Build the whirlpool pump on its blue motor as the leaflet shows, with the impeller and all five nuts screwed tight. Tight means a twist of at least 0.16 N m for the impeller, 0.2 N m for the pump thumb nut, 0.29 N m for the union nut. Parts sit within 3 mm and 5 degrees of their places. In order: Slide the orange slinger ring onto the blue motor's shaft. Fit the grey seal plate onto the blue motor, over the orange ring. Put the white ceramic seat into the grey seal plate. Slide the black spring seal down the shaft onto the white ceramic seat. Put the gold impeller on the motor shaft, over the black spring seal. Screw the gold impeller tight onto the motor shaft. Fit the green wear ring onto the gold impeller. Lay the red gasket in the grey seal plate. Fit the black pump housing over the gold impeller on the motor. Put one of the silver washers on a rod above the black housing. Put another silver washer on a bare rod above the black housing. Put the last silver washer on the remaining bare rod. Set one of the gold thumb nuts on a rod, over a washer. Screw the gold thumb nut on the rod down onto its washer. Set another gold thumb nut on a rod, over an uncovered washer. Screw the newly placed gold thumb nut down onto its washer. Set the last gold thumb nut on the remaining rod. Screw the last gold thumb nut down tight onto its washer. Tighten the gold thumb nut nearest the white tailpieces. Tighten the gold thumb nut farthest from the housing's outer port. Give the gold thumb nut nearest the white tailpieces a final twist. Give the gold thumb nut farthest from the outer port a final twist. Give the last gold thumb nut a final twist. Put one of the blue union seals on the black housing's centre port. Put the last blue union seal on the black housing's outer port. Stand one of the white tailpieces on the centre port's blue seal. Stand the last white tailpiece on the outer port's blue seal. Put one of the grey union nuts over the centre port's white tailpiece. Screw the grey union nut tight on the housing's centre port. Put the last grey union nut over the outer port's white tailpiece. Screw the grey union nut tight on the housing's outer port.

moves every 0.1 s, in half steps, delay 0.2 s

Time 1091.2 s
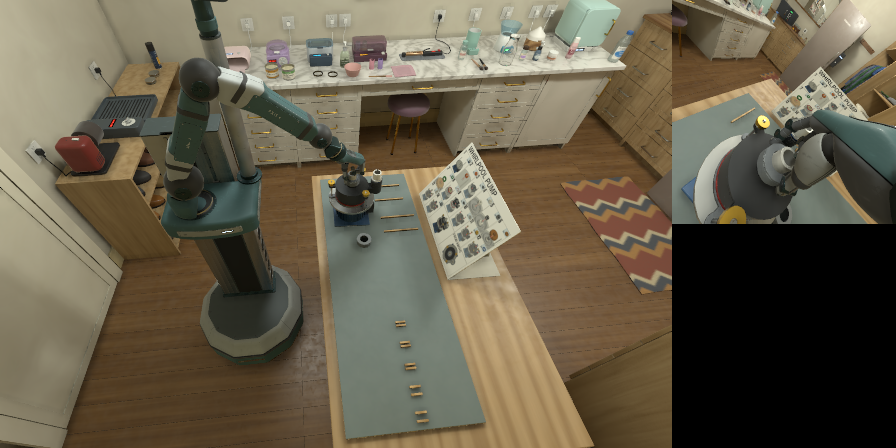C552 R516707473500600500597500522022t495520624i535569626m506545569e419602447

Rt515510498i489492497
Rt516511499i489491498
Rt515512498i489490498
Rt514514498i491488498
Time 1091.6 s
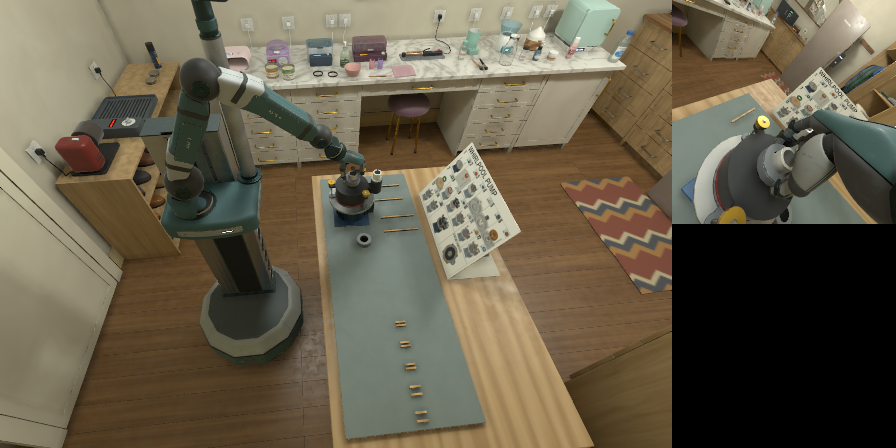C552 R516707474500600500597500523029t504515624i526574625m506545569e419602447

Rt511515498i494487498
Rt505500500i496501500
Rt503497500i499504500
Rt501496500i499504500
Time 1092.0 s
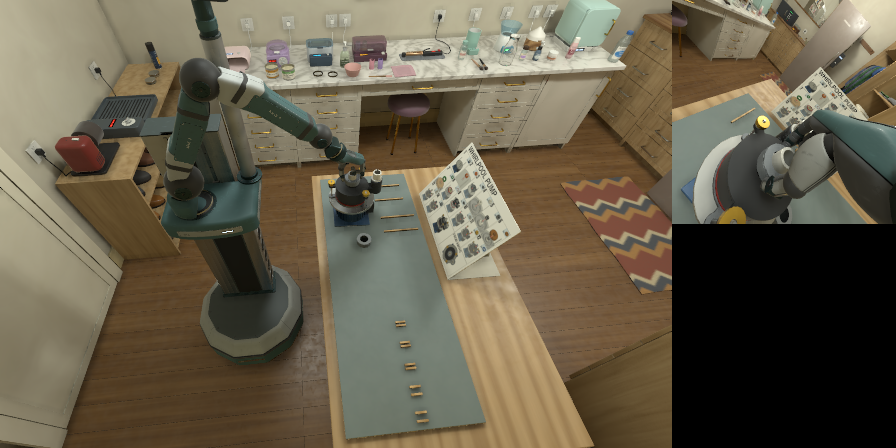C552 R516707474500600500597500523032t516514625i515577626m506545569e419602447

Rt495497500i504503500
Rt485500500i513500500
Rt479505500i521495500
Rt479508499i520492500
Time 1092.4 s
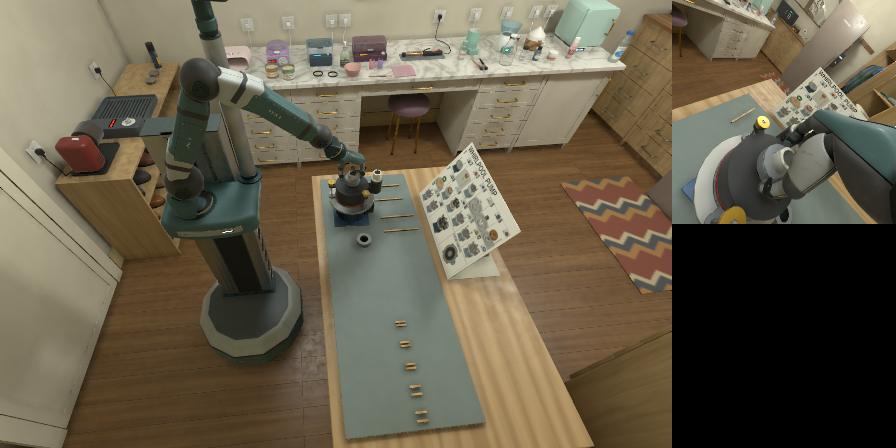C552 R516707474500600500597500522038t515510625i516581626m506545569e419602447

Rt489510499i511491499
Rt500512500i500488499
Rt508515501i494486498
R500500500t512511501i493488498
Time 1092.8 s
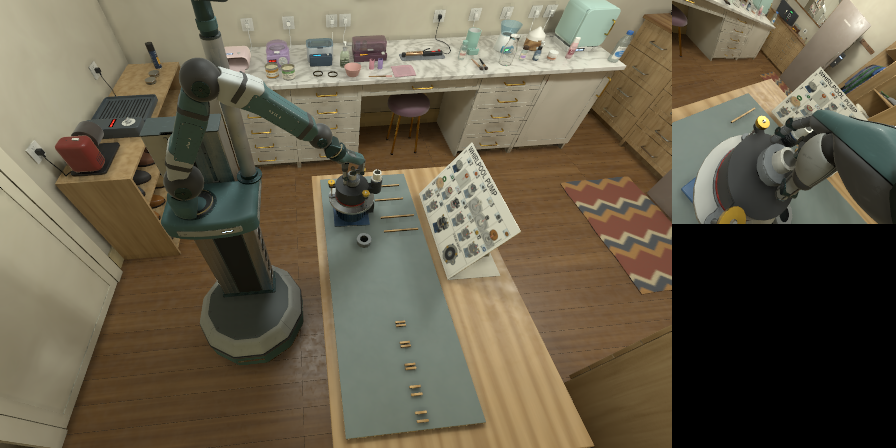C552 R516707474500600500597500522026t493518624i537572625m506545569e419602447

Ri493490498
Rt512509500i492491498
Rt513510500i491492498
Rt515510499i490492497
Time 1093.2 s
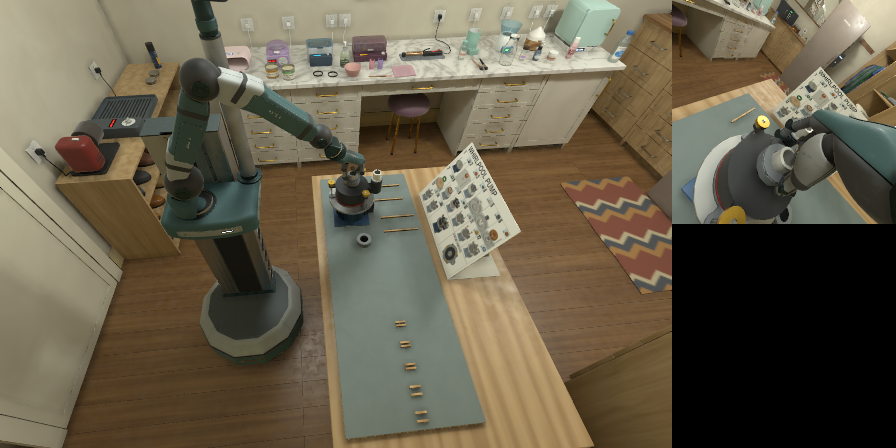C552 R516707473500600500597500522023t496519625i534569625m506545569e419602447

Rt515511498i489491497
Rt516512498i489490497
Rt515513498i490489498
Rt513515498i493488498
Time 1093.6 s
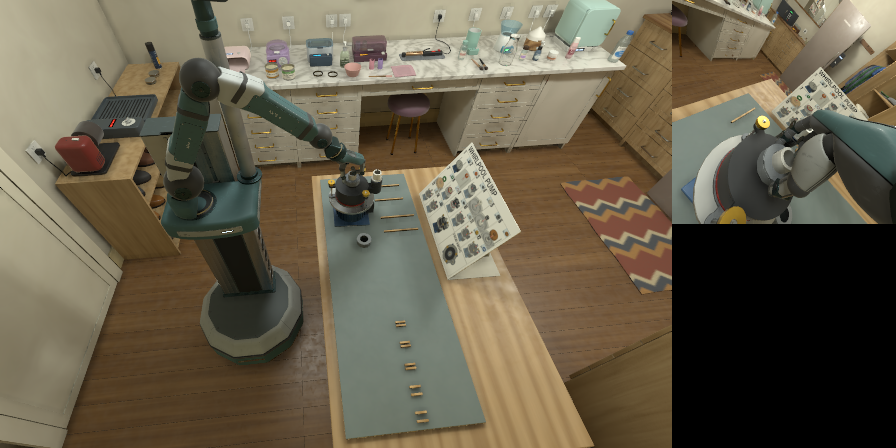C552 R516707474500600500597500523030t506514624i524574626m506545569e419602447

Rt507500500i495501500
Rt504498500i498502500
Rt502495500i499504500
Rt498497500i502503500
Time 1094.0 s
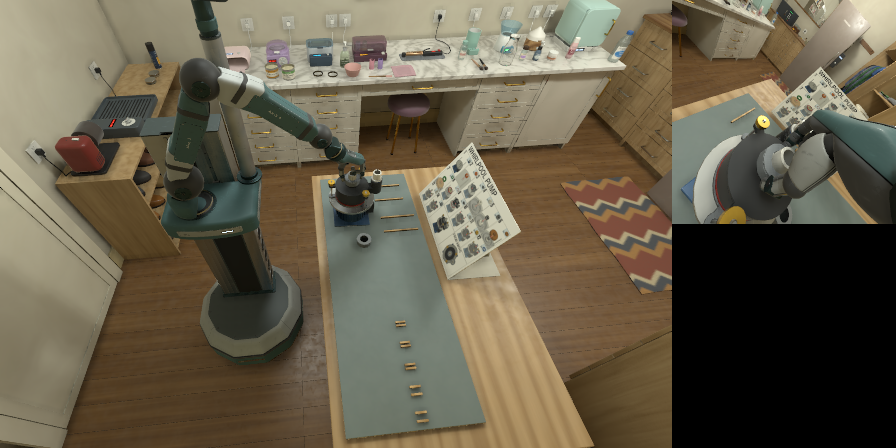C552 R516707473500600500597500523033t517514625i514577625m506545569e420602447

Rt489498500i510501500
Rt480503500i518497500
Rt478508499i521493500
Rt485510499i515492500
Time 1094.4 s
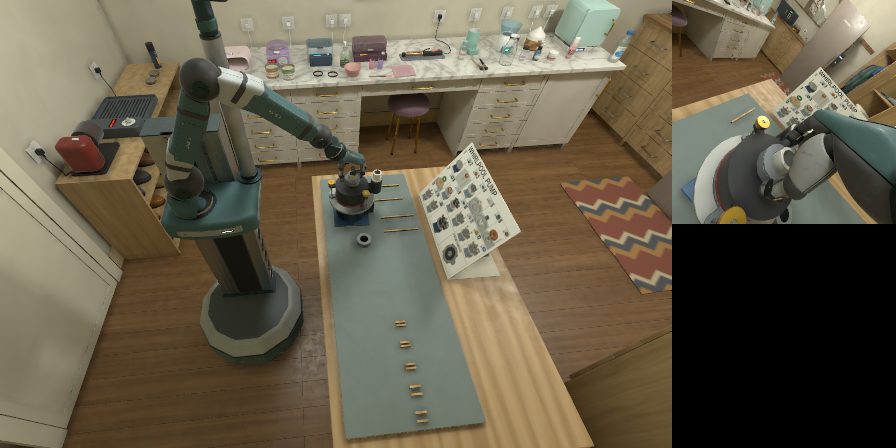C552 R516707474500600500597500522039t511509625i520580626m506545569e419602447

Rt496512500i504490499
Rt505514501i495487499
Rt508515501i492486498
Rt511511501i494490498
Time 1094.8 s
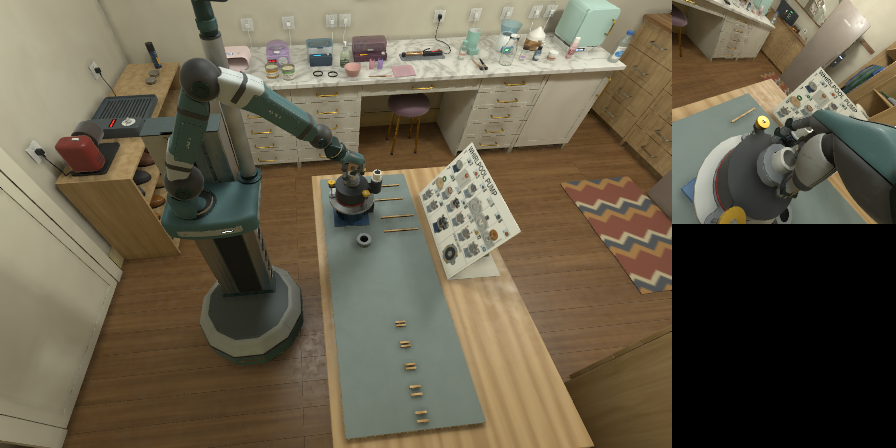C552 R516707474500600500597500522024t494519624i536570625m506545569e419602447

Rt512510501i493491498
Rt513509500i492491498
Rt514509499i490492497
R500502500t515510498i489491497
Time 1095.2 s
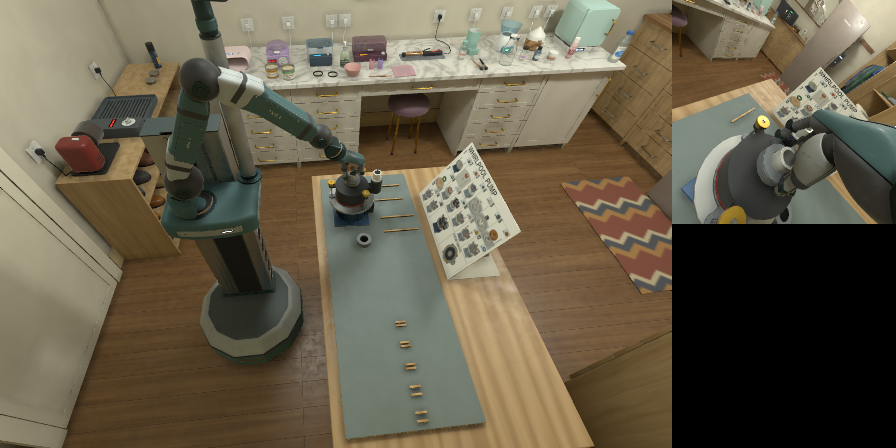C552 R516707473500600500597500522023t496519625i534569626m506545569e419602447

Rt516512498i489491497
Rt515513498i490489498
Rt513514498i492488498
Rt510515498i495487498
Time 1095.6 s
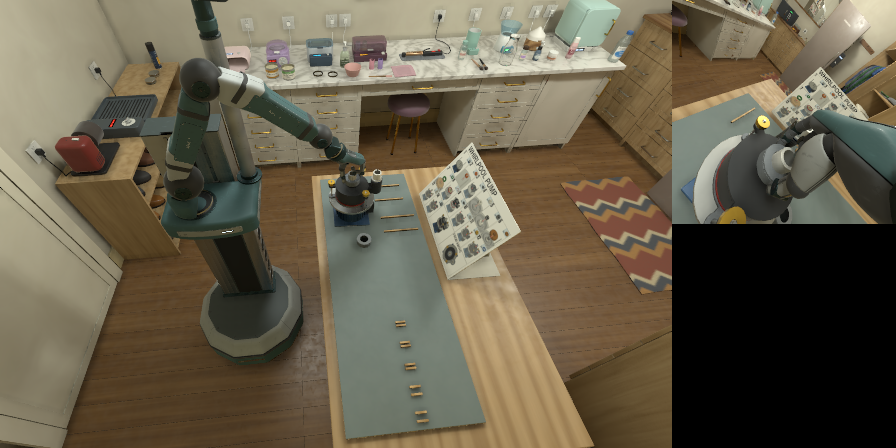C552 R516707474500600500597500522031t507514625i524575626m506545569e420602447

Rt504499500i496501500
Rt502496500i498504500
Rt500495500i500504500
Rt493497500i506503500
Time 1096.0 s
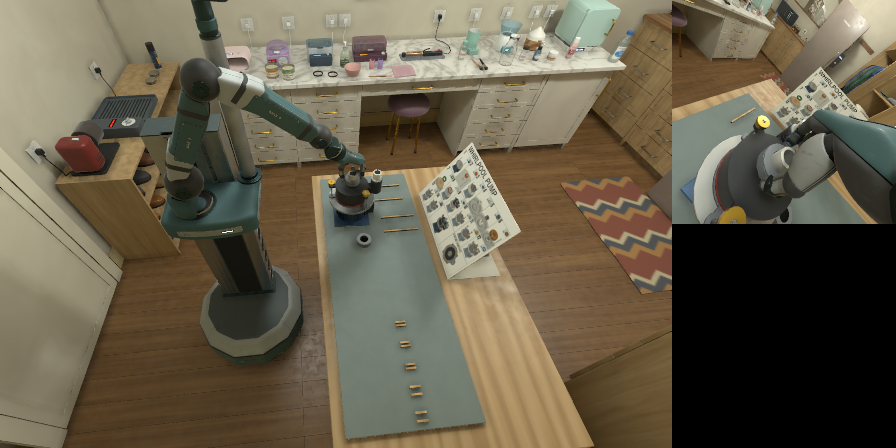C552 R516707473500600500597500523032t517514625i513577626m506545569e420602447

Rt484501500i515499500
Rt478506500i521494500
Rt481508499i519492500
Rt491510500i509490500
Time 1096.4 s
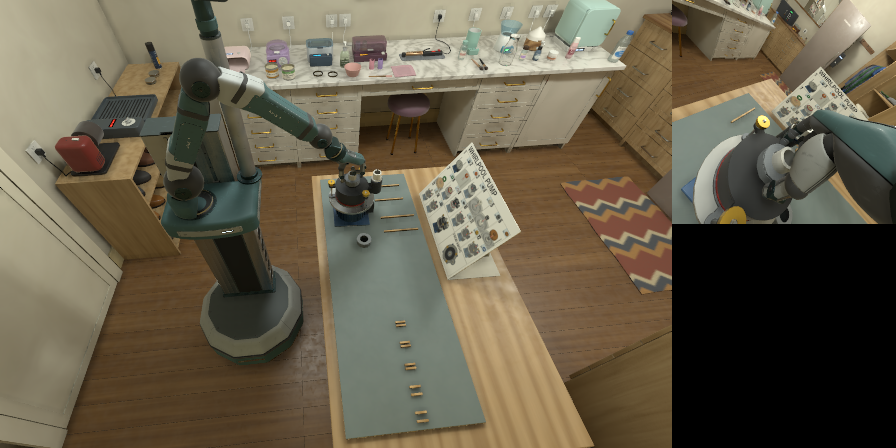C552 R516707474500600500597500522039t510509625i520581626m506545569e420602447

Rt502514501i498488499
Rt509516500i493485497
Rt511511501i493489498
Rt511510501i493490498
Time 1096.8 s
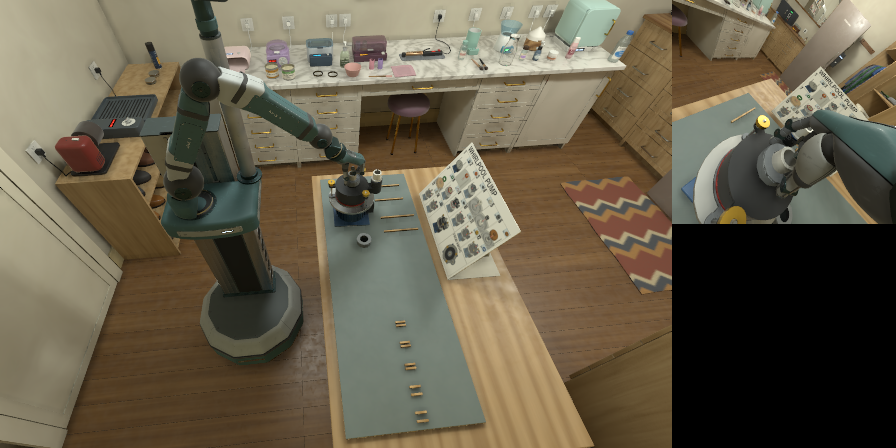C552 R516707473500600500597500522023t493519624i536569626m506545569e420602447

Rt513509500i492491497
Rt514510499i491492497
Rt515510499i489492497
Rt516511499i489491498
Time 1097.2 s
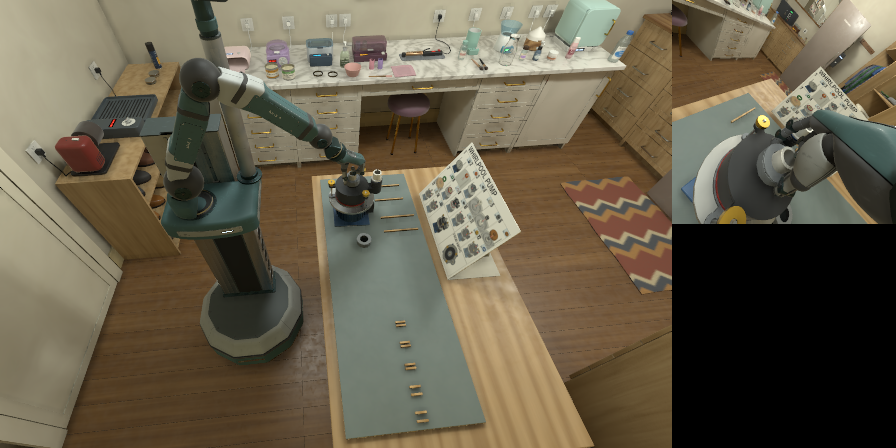C552 R516707473500600500597500522025t498518625i532570626m506545569e420602447

Rt515512498i489490498
Rt514513498i491488498
Rt512514498i494487498
Rt506500500i496501500
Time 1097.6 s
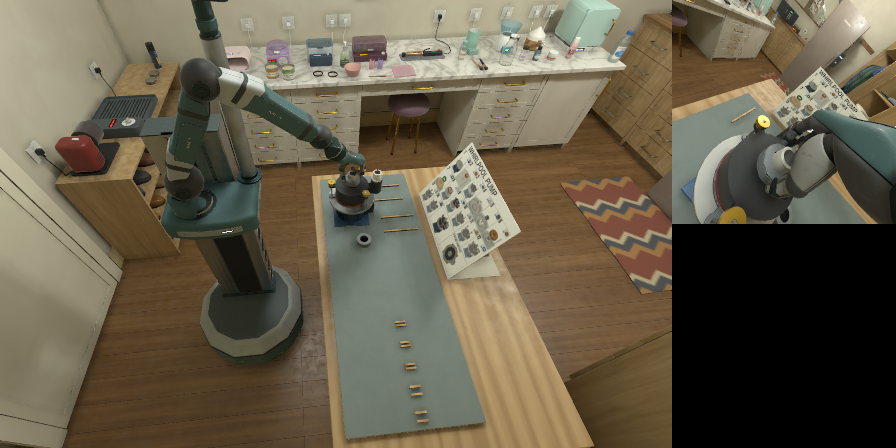C552 R516707474500600500597500523032t510514625i519576626m506545569e420602447

Rt503497500i498503500
Rt502495500i499505500
Rt497497500i503503500
Rt488499500i512501500
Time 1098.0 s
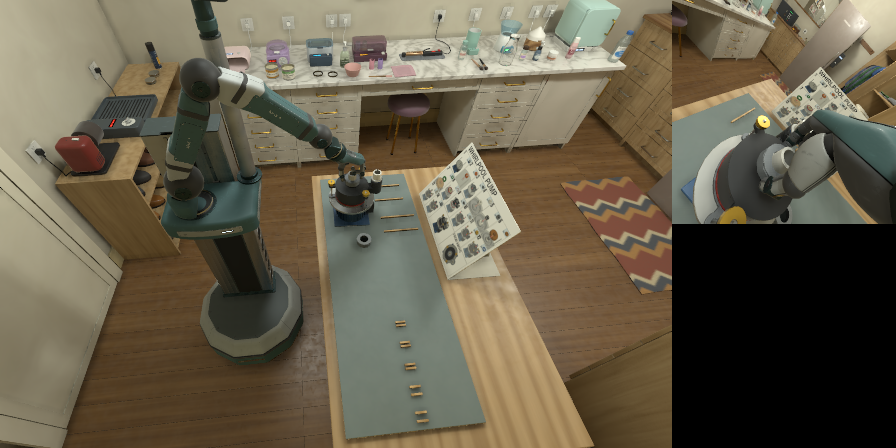C552 R516707474500600500597500523034t517512625i514578626m506545569e420602447

Rt479504500i519496500
Rt478508499i520492500
Rt487510499i513491499
Rt498512500i502489499
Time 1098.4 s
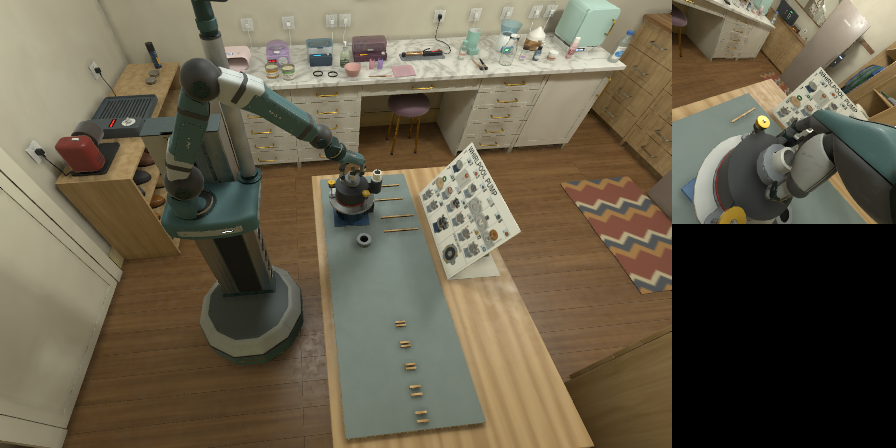C552 R516707474500600500597500522036t502511625i528579626m506545569e420602447

Rt507515500i495486498
Rt509515500i493486498
Rt511510501i493490498
Rt512509501i492491498
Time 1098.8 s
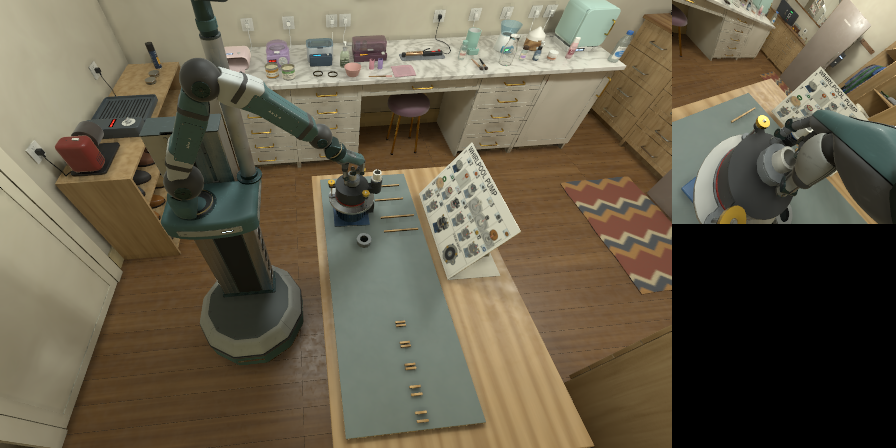C552 R516707473500600500597500522022t494520624i535569625m506545569e420602447

Rt513509500i491492498
Rt514510499i490492497
Rt515511498i489491497
Rt516512498i489490497
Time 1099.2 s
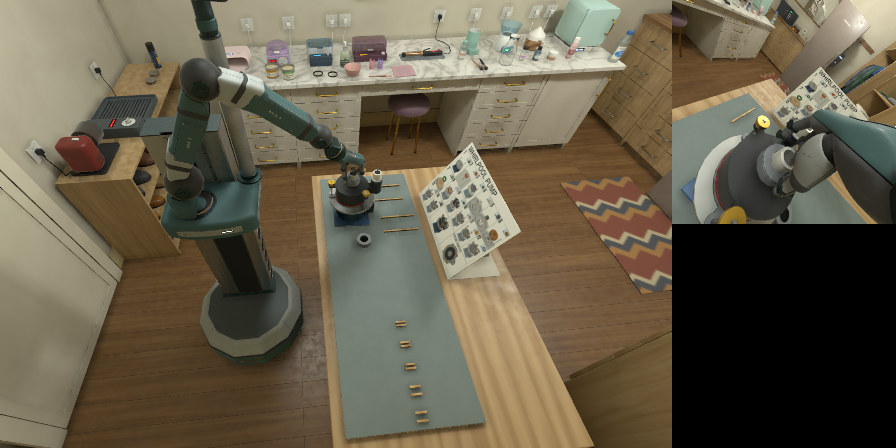C552 R516707474500600500597500522026t499517625i531571626m506545569e420602447

Rt515513498i490489498
Rt513514498i493488498
Rt510515498
Rt504498500i497502500
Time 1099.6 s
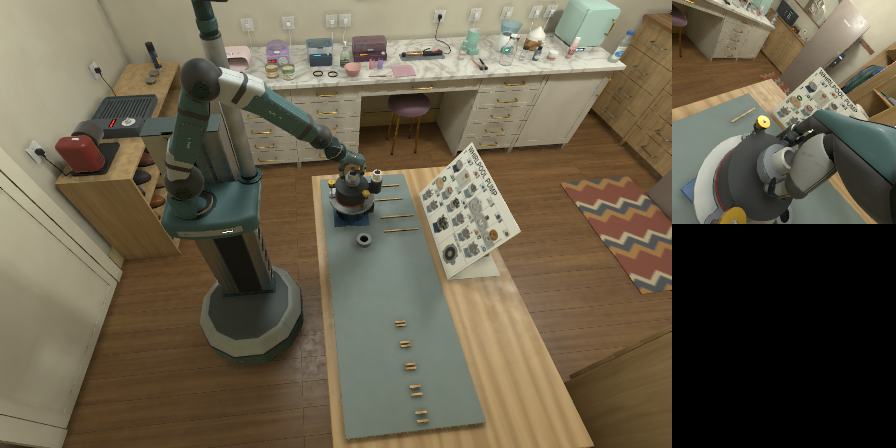C552 R516707474500600500597500522032t511514625i519576625m506545569e420602447

Rt502495499i499505500
Rt499495500i500504500
R500500500t491497500i508502500
Rt482502500i517498500
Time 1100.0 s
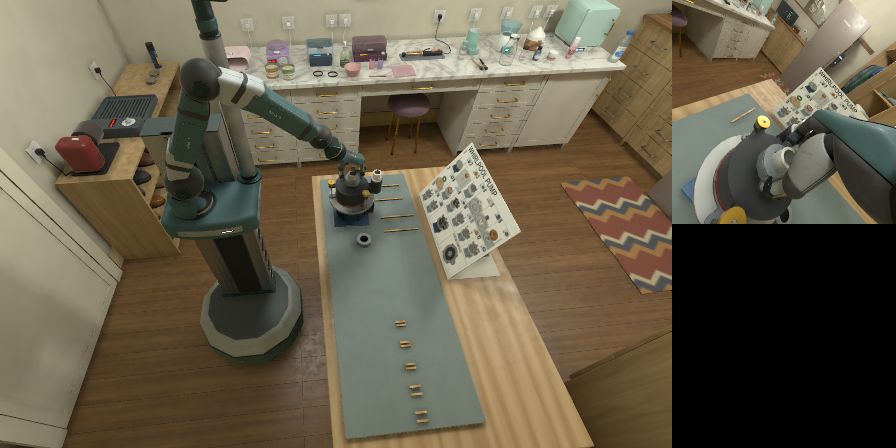C552 R516707474500600500597500523036t518511624i513580625m506545569e420602447

Rt478507500i522493500
R499500499t483510500i516491500
Rt494511500i506490499
Rt504514501i497488499
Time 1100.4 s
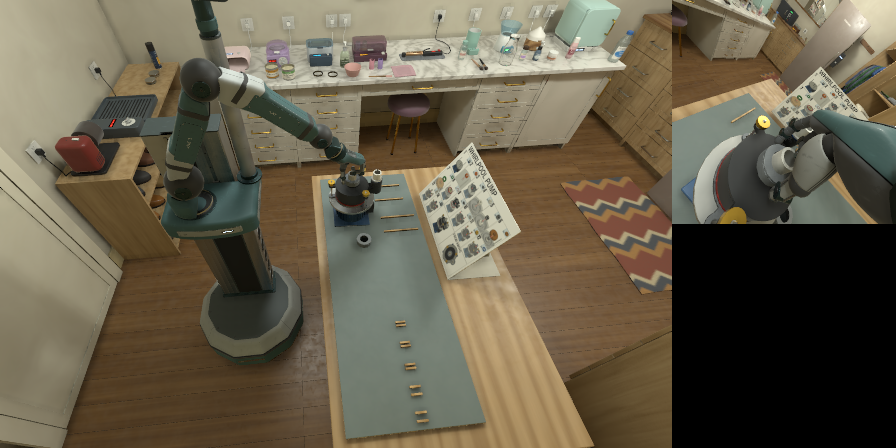C552 R516707474500600500597500522034t497512625i533577626m506545569e420602447

Rt509515500i493486498
Rt511511501i493489498
Rt512510500i493490498
Rt513509500i492491498
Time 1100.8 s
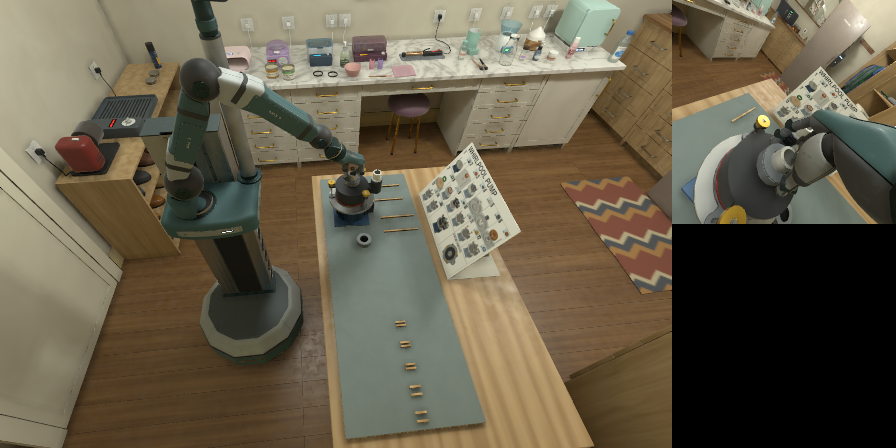C552 R516707473500600500597500522021t495521625i535569625m506545569e420602447

Rt514509499i491492497
Rt515510499i489492497
Rt516511498i489491497
Rt516512498i490490498
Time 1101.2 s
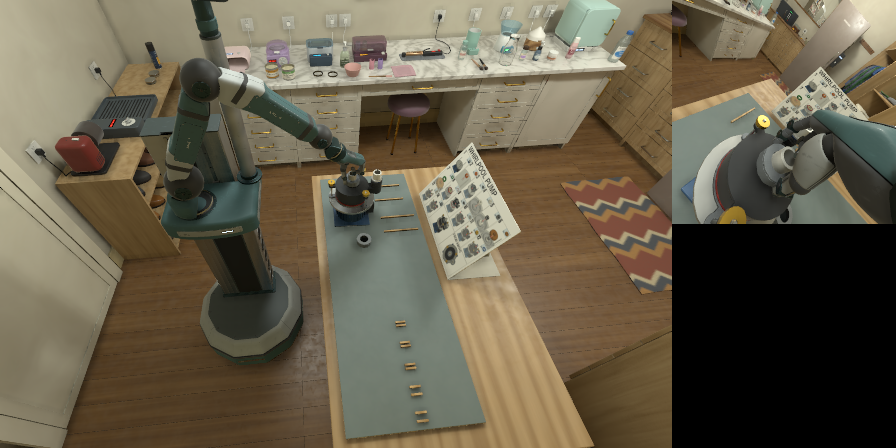C552 R516707473500600500597500522027t500517624i530572626m506545569e420602447

Rt514514498i491488498
Rt511514498
Rt506499500i496501500
Rt503496500i499504500
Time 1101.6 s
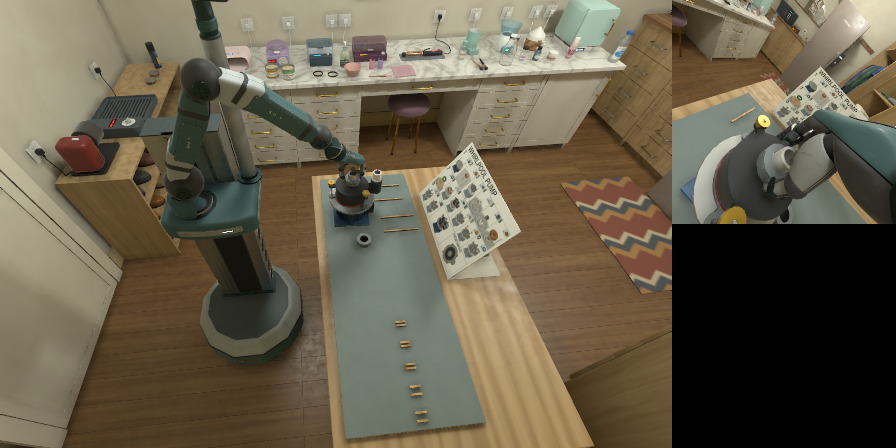C552 R516707473500600500597500522032t514514625i516577625m506545569e420602447

Rt501495500i499504500
Rt495497500i505503500
Rt485500500i513500500
Rt478505500i520495500
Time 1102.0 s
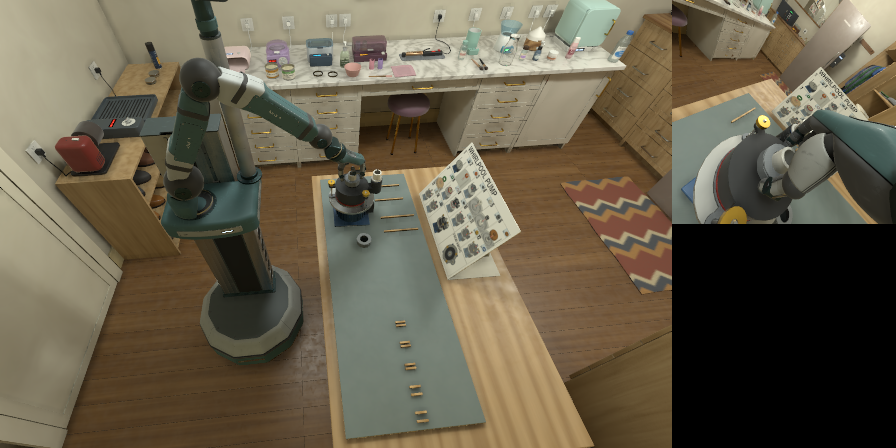C552 R516707474500600500597500522038t518510625i513580625m506545569e420602447

Rt480508499i520492500
Rt489510500i511491500
Rt500513500i500488499
Rt507515501i493486498
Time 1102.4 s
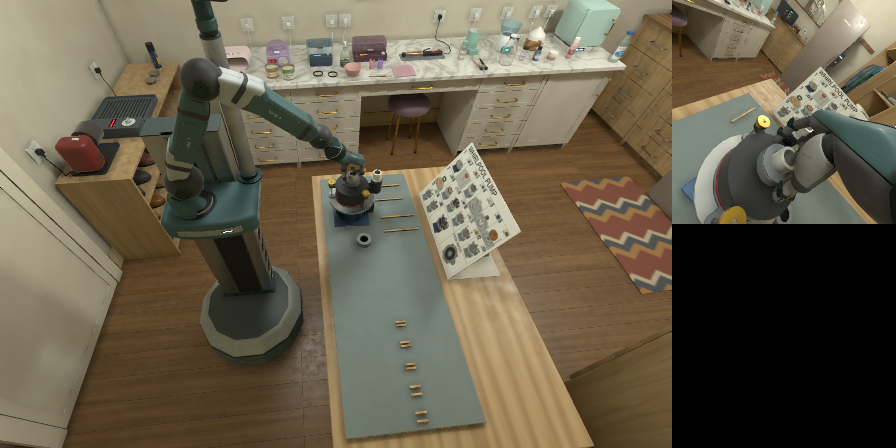C552 R516707474500600500597500522031t495515624i536575626m506545569e420602447

R500500500t512512501i493488498
Rt511510501i493490498
Rt512510500i492491498
Rt513509499i491491497
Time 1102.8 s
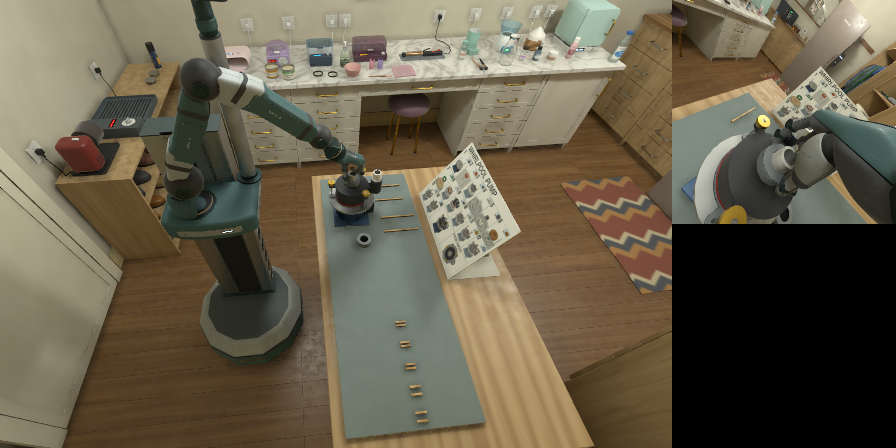C552 R516707473500600500597500522022t495520625i535569626m506545569e420602447

Rt514510499i490491497
Rt515511498i489491497
Rt515512498i489490497
Rt515513498i491489498
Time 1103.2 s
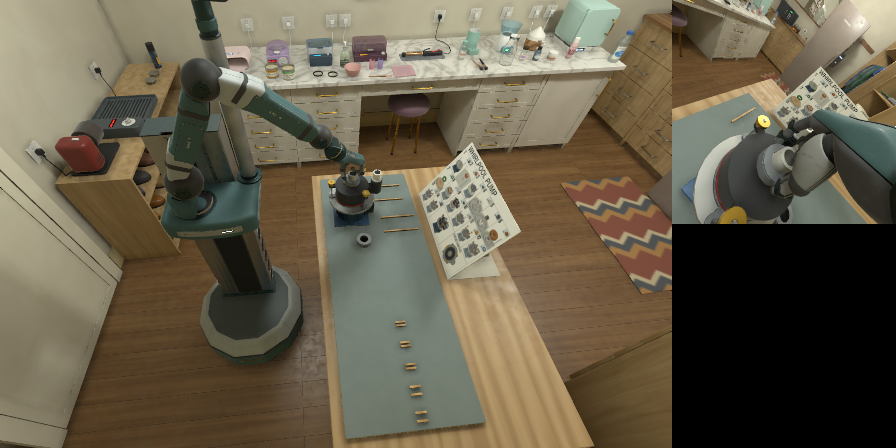C552 R516707474500600500597500522027t501516624i529572626m506545569e420602447

Rt512514498i493487498
Rt506500500i495501500
Rt503497500i497502500
Rt502495500i499504500
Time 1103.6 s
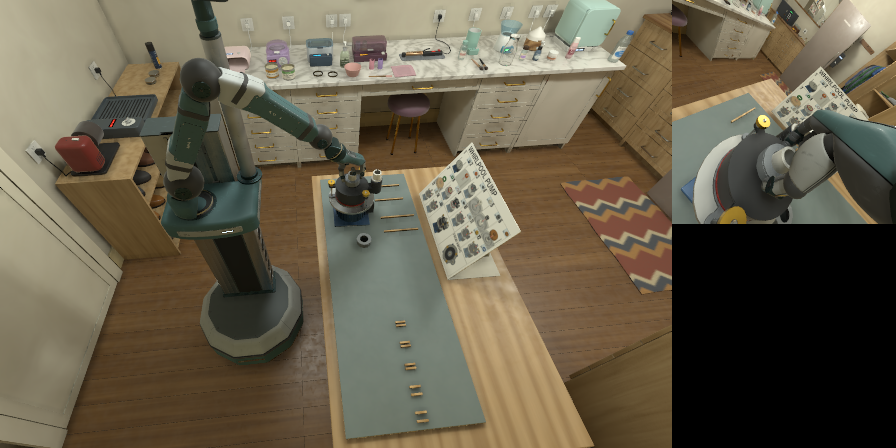C552 R516708473500600500597500522032t515514625i516576626m506545569e420602447

Rt499496500i502503500
Rt490498500i510501500
Rt480503500i518497500
Rt477508500i521493500
